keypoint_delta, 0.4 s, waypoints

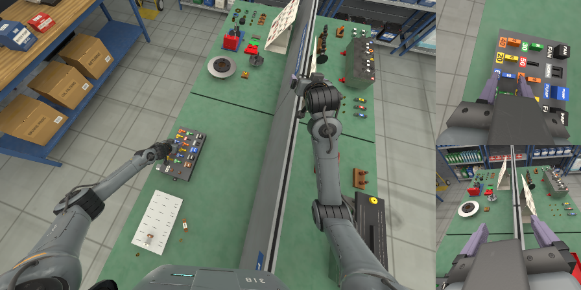R 343 463 450, 23 49 84, 97 -9 -22, 94. L -259 906 363, 20 81 55, 95 -1 -32, 44. Base. Camera 974, 0 93 36, 100 0 0

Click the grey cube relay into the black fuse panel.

R500500500 L498468499499503494500500498 B500500500
